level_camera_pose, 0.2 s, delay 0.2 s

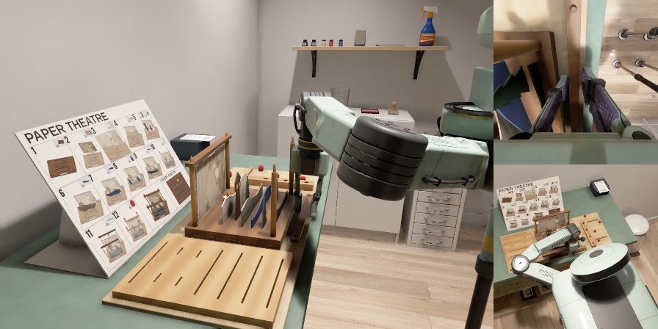R 145 382 839, -3 100 1, 96 3 -29, 24. Base. Camera 1229, 0 31 95, 100 0 0
R536595460497600501596503471024 B500500500

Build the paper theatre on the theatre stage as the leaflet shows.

R536596460497600501596503471009
